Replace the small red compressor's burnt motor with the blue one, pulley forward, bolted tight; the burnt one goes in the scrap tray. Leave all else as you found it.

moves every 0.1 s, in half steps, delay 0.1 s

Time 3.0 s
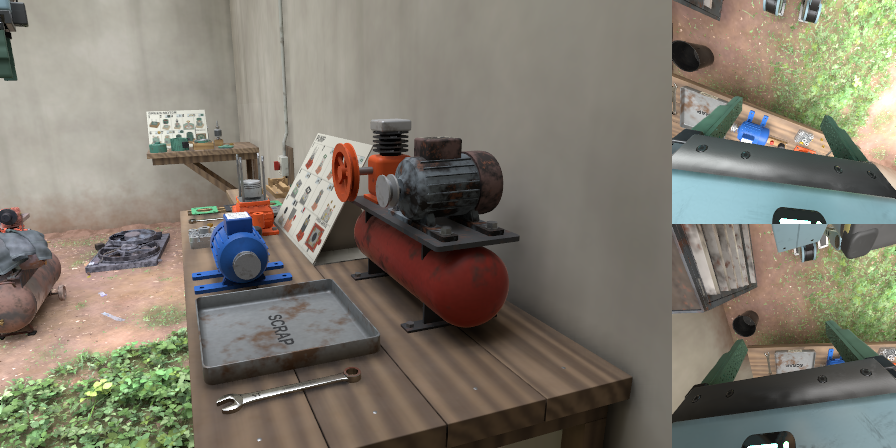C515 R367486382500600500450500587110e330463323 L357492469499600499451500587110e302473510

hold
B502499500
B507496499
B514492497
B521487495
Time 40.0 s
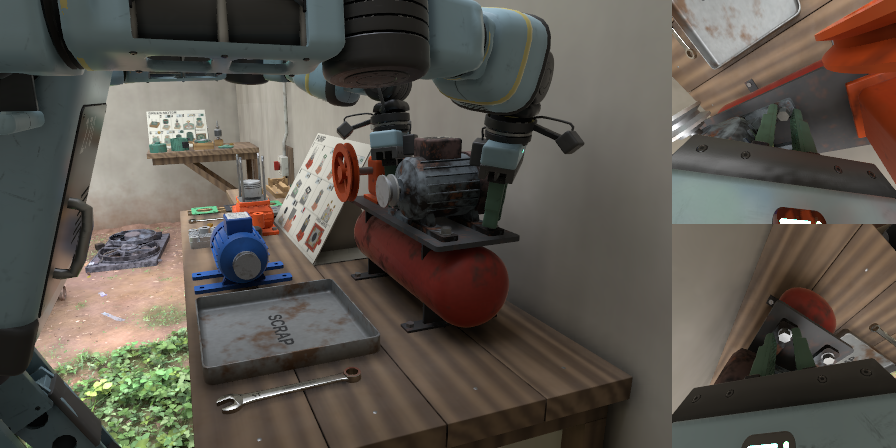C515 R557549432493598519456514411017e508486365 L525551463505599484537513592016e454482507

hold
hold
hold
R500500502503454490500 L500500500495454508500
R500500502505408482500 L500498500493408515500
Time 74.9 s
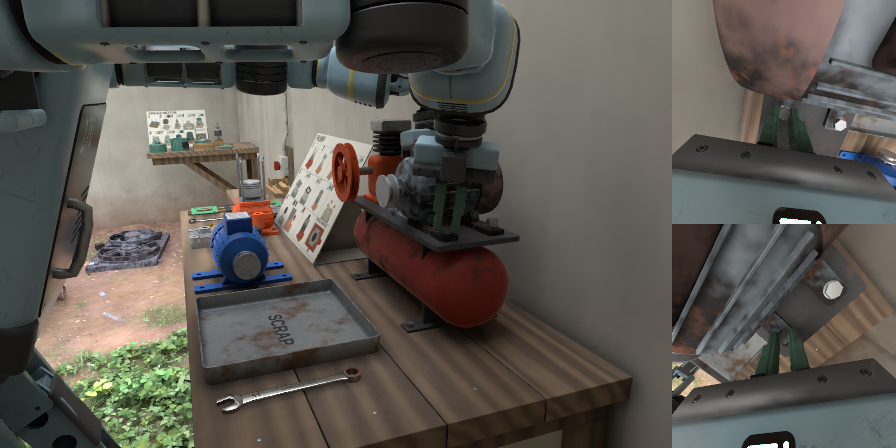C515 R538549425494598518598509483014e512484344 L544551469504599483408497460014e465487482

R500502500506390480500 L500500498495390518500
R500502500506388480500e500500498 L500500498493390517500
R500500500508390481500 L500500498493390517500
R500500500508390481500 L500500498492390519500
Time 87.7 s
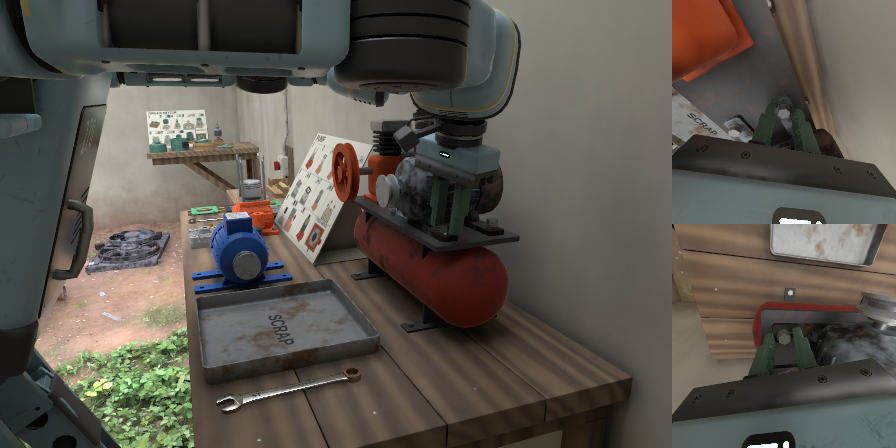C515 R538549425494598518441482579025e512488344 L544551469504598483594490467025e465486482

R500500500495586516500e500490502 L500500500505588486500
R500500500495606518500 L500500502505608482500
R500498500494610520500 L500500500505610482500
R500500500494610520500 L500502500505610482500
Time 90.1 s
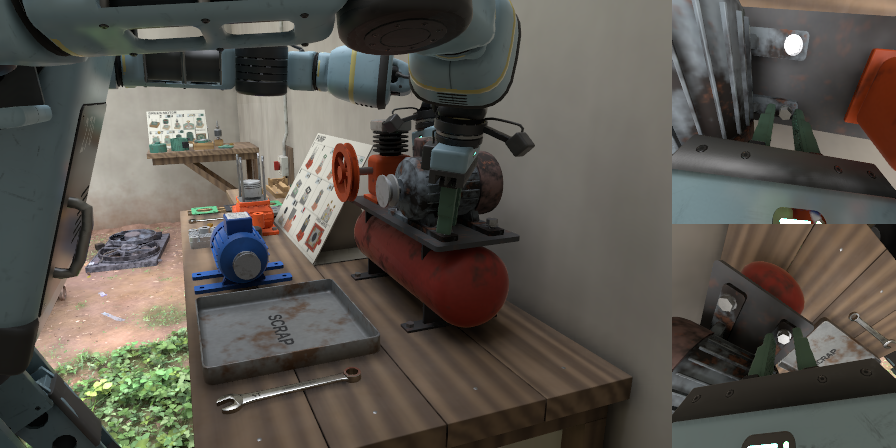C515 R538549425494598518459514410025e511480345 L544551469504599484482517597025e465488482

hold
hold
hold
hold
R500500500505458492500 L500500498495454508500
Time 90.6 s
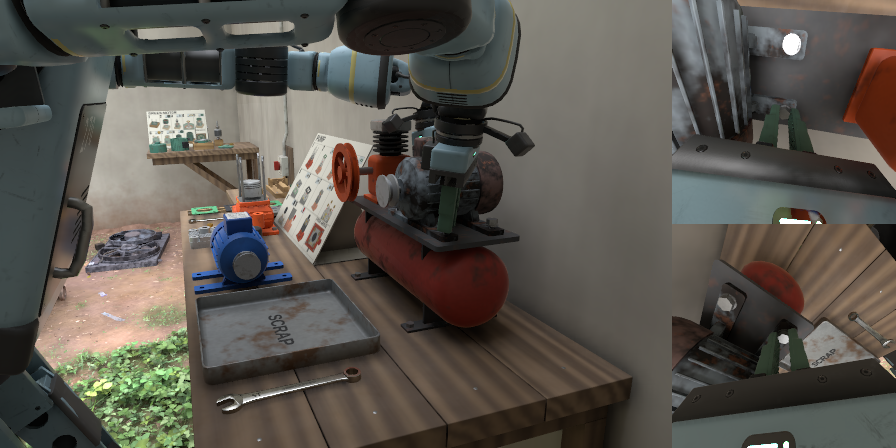C515 R538549425494598518460514410014e511480346 L544551469504599484482517597014e465488482

R500500500507416485500 L500500498495408516500
R500500500507400483500 L500500498495392518500e502492502
R500500500507398483500 L500500498493390517500
R500500500507398483500 L500500498493388517500
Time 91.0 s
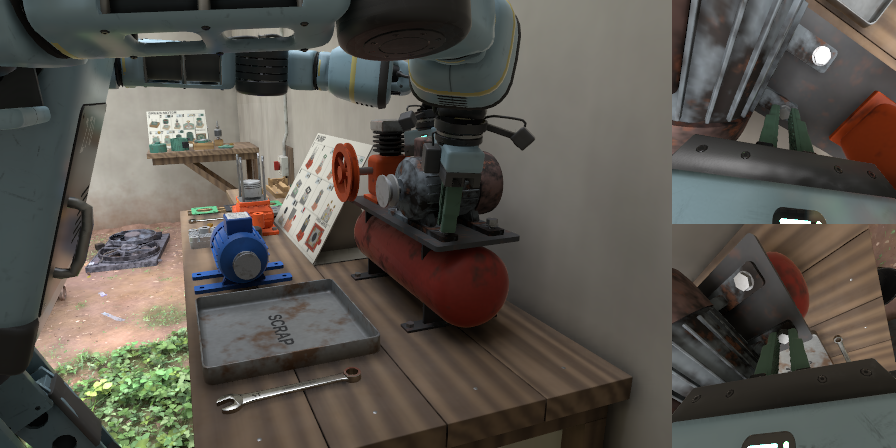C515 R538549425494598518508518402014e511481345 L544551469504599484434514574014e465488481

R500500500507400483500 L500500498493390517500
R500500500507400483500 L500500496495392518500
R500502500507398483500 L500500498495398516500
R500502500507398483500e500502498 L500500498497434512500
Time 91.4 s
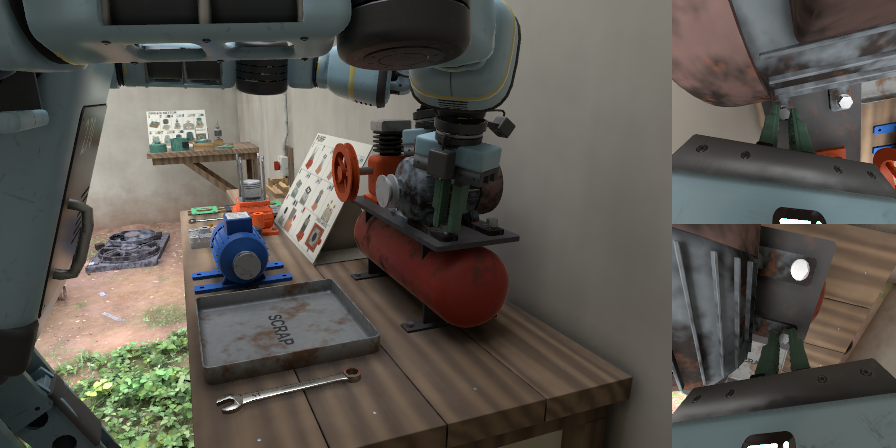C515 R538549425494598518575516436014e512483344 L544551469504599483400504501014e465487482

R500502500505398482500
R500502500505398482500
R500500500505406484500
R500498498503442490500 L500498498
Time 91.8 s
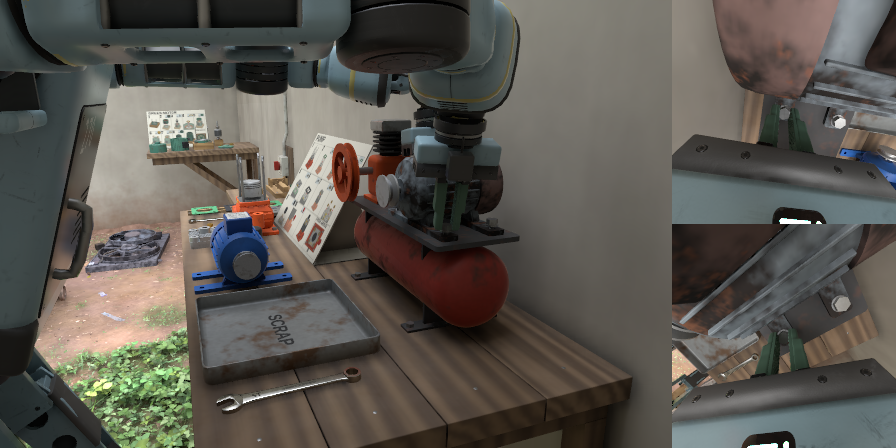C515 R538549425494598518600505507014e512484344 L544551469504599484404499472014e466487481

R500494498500478496500 L500494498
R500494500 L500492498
hold
hold
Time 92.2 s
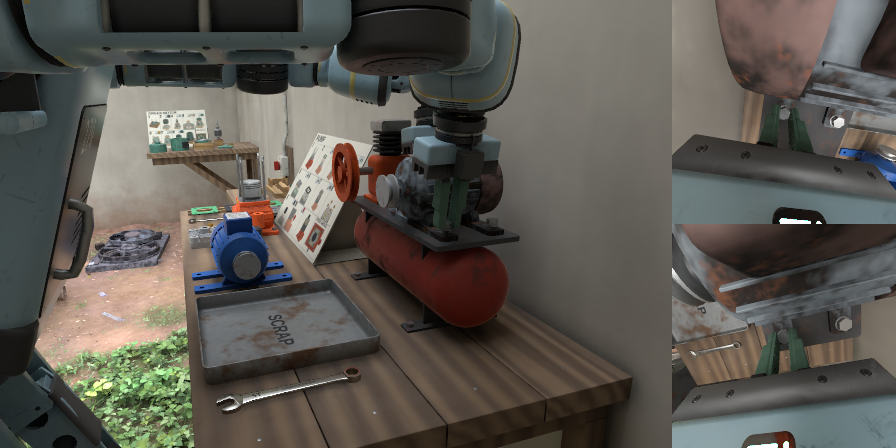C515 R538548425494598518595500532014e512484344 L544550469503599484404499473014e466486481

hold
R500502500 L498504500
R500506500500500500511 L498508500500500500511
R500506500
L500502498498500500500
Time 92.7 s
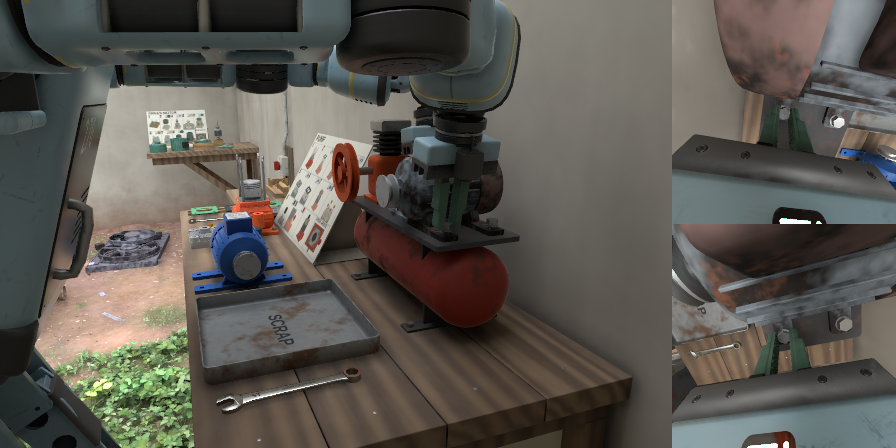C515 R538548425494598518595500532023e512485344 L544550469504599484404499473018e465487482

hold
R500498500
R500492500502500500500 L500494500
R504484502504500502488 L498486498498500500487
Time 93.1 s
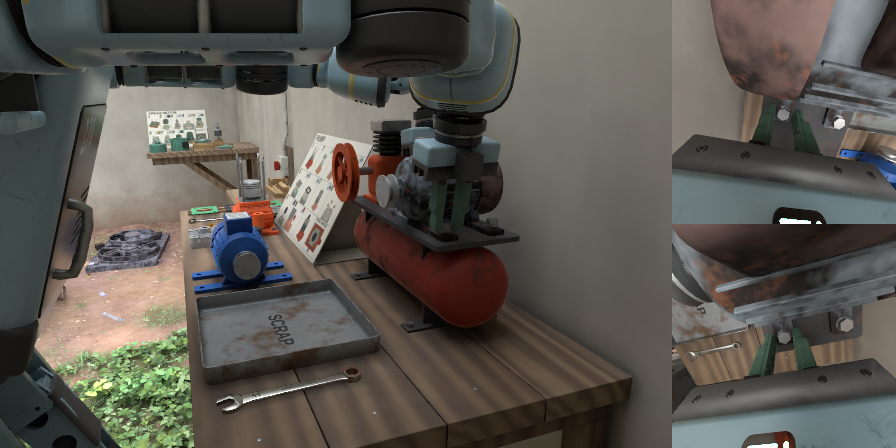C515 R538549425494598518595500532025e512485344 L544551469504598483404499473025e465487482

R517478513514500505500 L487476489488498495500
R528478524527500508485 L474472478479496492483
R535490537535500511500 L470482471475494492500
R537506543537500513500 L473500462473496492500
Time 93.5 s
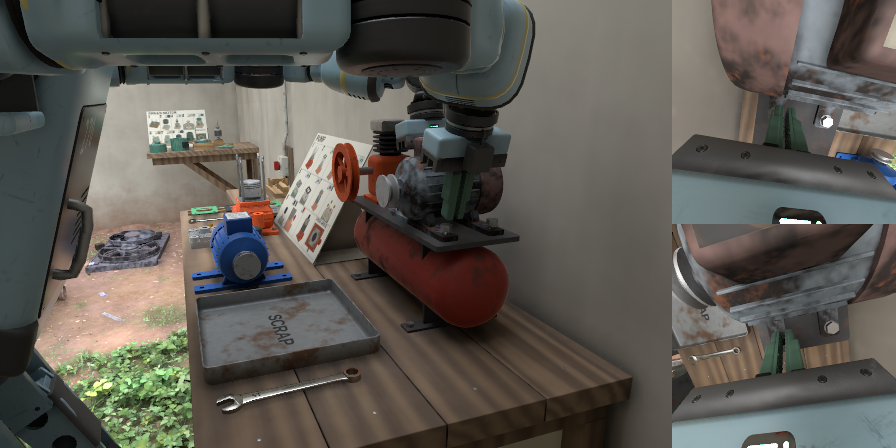C515 R541544428491595528595500532000e512486343 L542546466507597475404500471000e462484493

R523522542525498510500 L485520463480498494500
R505532535512498503500 L500528472
R494526530504500500500 L506524478
R492516519 L505514482
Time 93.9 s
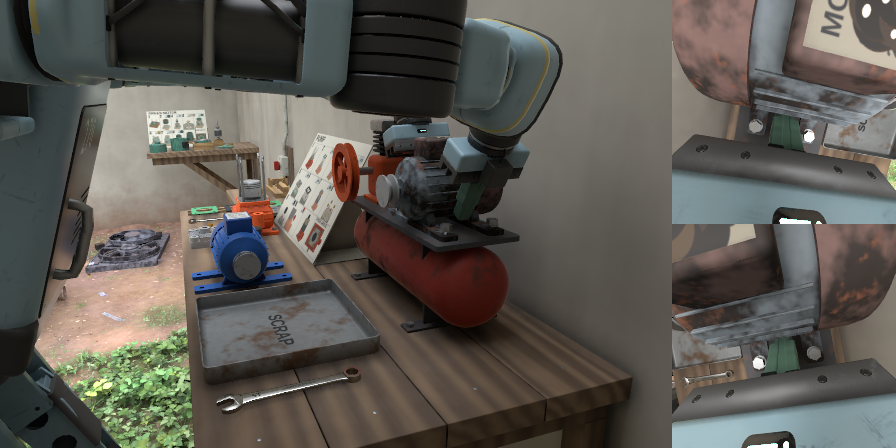C515 R546548437484588546594500533000e511494348 L538549459512592463405500469000e458487500

R495506516 L503504486
R495502514 L503502484
hold
hold
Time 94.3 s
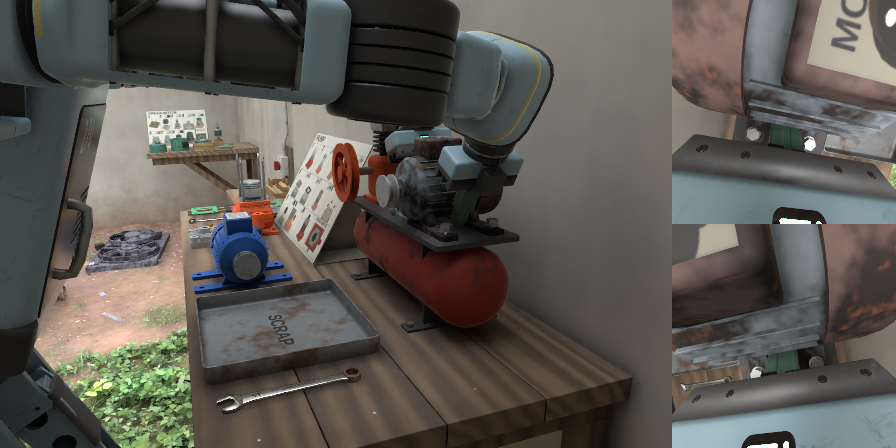C515 R545550439484588546595500532000e510495350 L539550458512592464405500469000e459488499

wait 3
R493494515 L504498480
R493490517 L506494478
R492482519 L506484478
R492472521 L506476476
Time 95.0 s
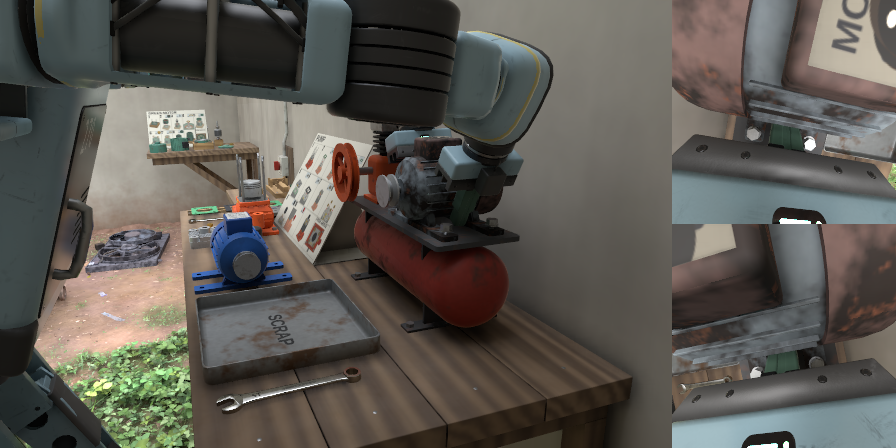C515 R545550439484588545595501532000e511495350 L539550458512593464405500469000e459488499

R490462521 L504466476
R488454521 L502458474
R488454521 L502458474
R488464521 L502470474
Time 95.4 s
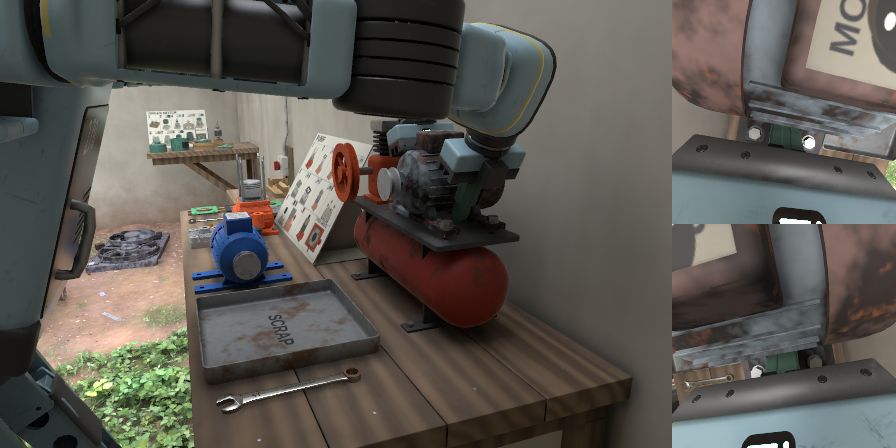C515 R546547439484588544595501532000e511493350 L540547458511593465405500469000e459486499

hold
L500482476
hold
L500480474
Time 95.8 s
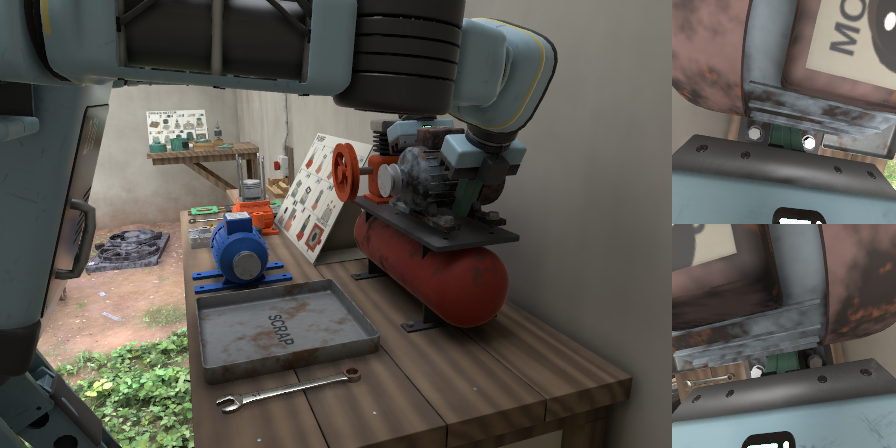C515 R546546439484588544595501532000e511493350 L540546458511593465405499468000e459485499

hold
hold
R484474519 L500480474
R482470519 L496476474
R476466518 L488470471e498480504
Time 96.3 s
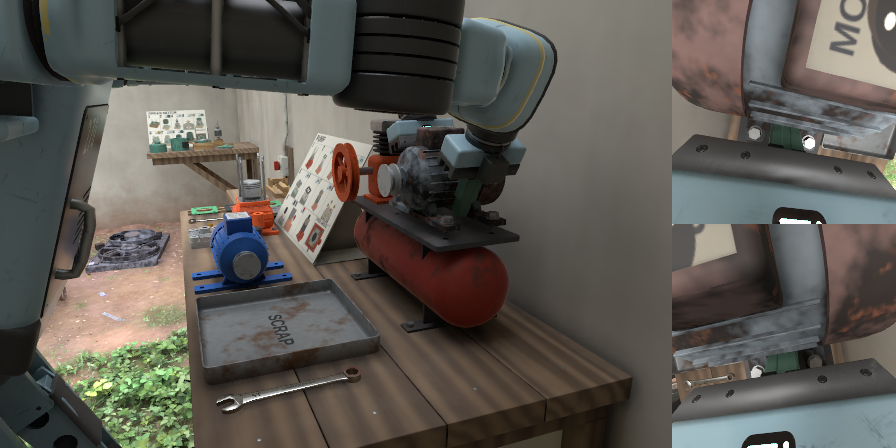C515 R546546439484588544595501532000e511492350 L539546458511593465405499469000e459485499

R469464515 L481468468e493476511
R457462510 L471468463
R445464507 L459470460
R435464507506500499500e503476464 L447470457
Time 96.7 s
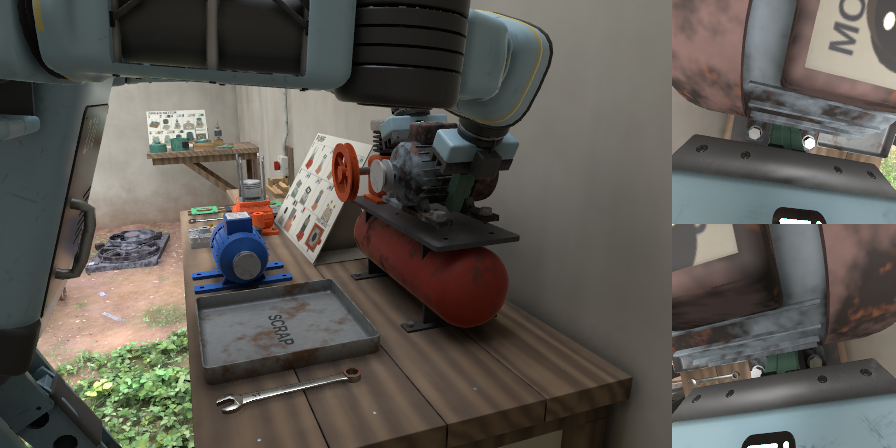C515 R542544437484588544595501532000e511491346 L535544457511593465405499468000e457482503

R425464504 L437470457
R417468503 L432476454
R417470505 L429478456
R415474505 L427482456494504498500
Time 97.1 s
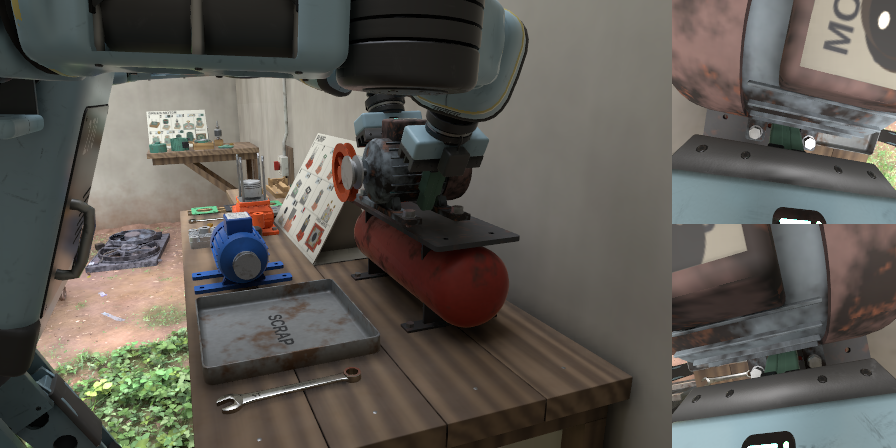C515 R529542433485588544595501532000e511488336 L523542453511593465405500468000e450478512

R415474507 L427482456e476478524
R415476509 L427484458
R415476509 L427486458
R417484511 L429492460
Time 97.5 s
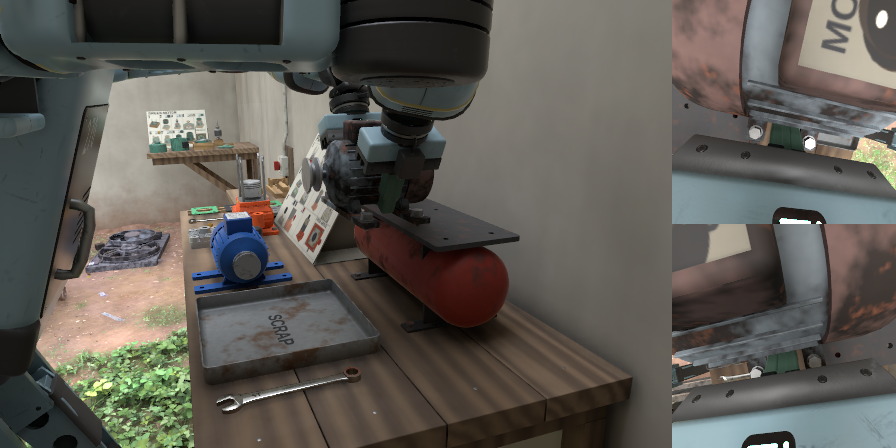C515 R513542430485588544595501531000e511487329 L507542450512593465405500468000e443475519

R419490513 L431500460
R423498514 L435508460
R424506516e501500510 L439516463
R430516516 L445524463
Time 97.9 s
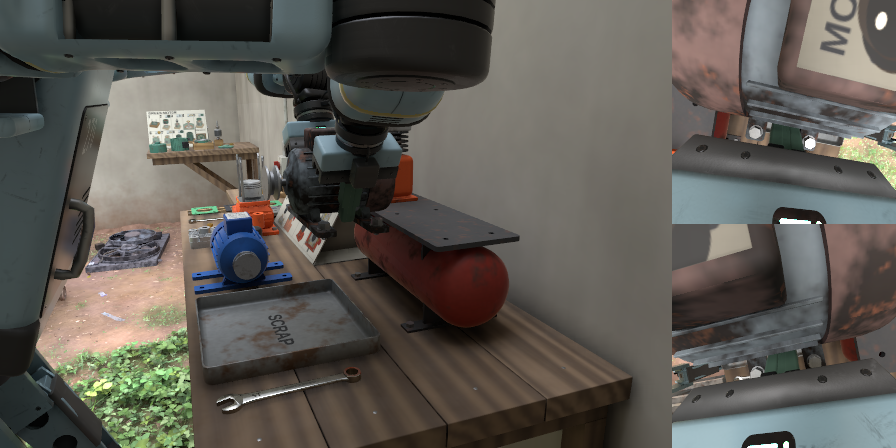C515 R498545427485589544595501532000e510488326 L492545447512593465405500467000e437475524

R436522519 L451532466
R444532519 L457540466e508516495
R450536520 L463546467
R456540520 L471550467
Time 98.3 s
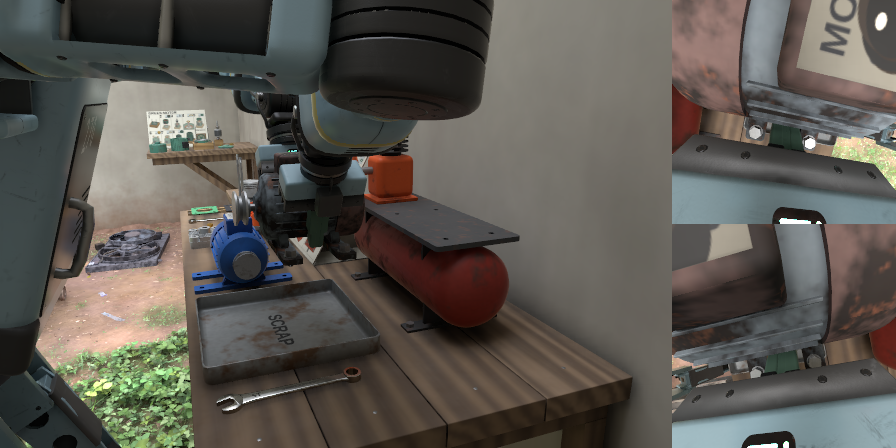C515 R487555425485589544595501531000e510492326 L481555446512593465405499467000e435478527

R462542521e498530524 L477550468
R466542521 L483548468
R470536522 L486544471
R474526522 L490536471
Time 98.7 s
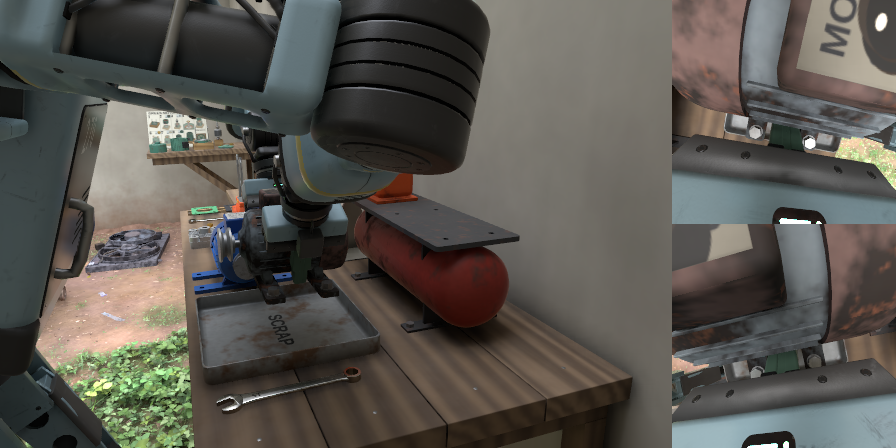C515 R481569424485589544595501531000e509500328 L475569444511593465405499468000e435486526

R480514522506496499500 L494524471
R484502523 L498510472
R484494525 L500500474
hold
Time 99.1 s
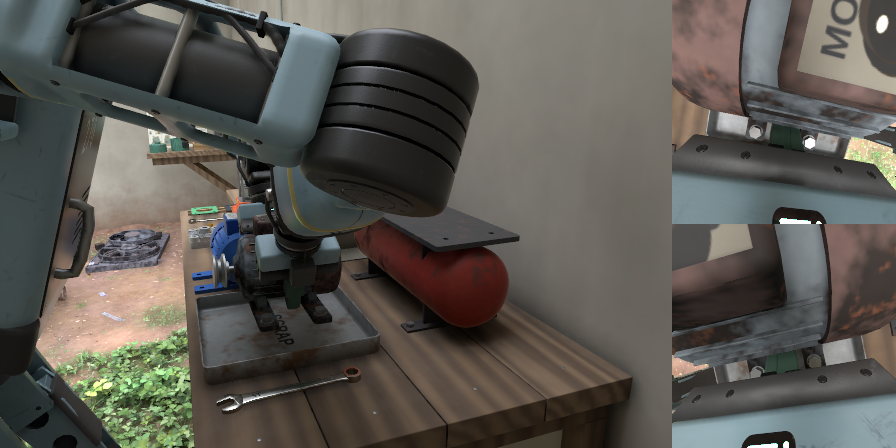C515 R479578424485589543595501531000e507506329 L472578444511593465405499467000e436492526

L504486474
hold
hold
R490482525 L506488474
R490490525 L506496474e517498487
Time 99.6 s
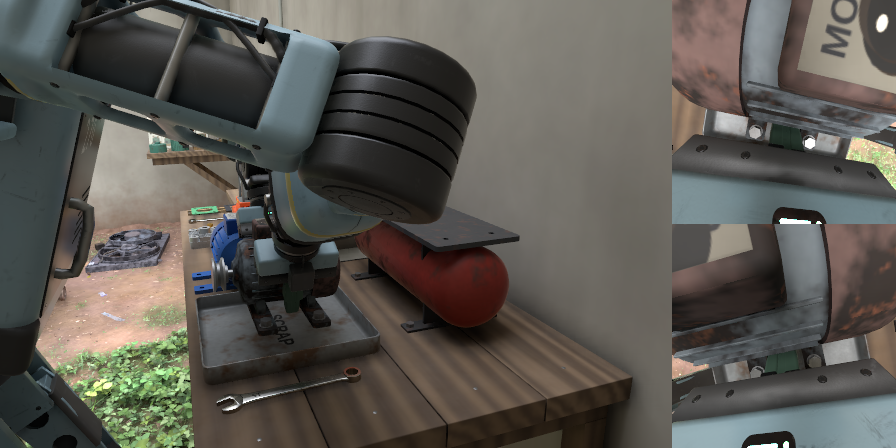C515 R478579424485589543595501531000e507507329 L472579444511593465405499468000e435493526

R490502523 L506508474
R490510523e500508518 L506516474
R490512523 L506518474
R490510523 L506518474
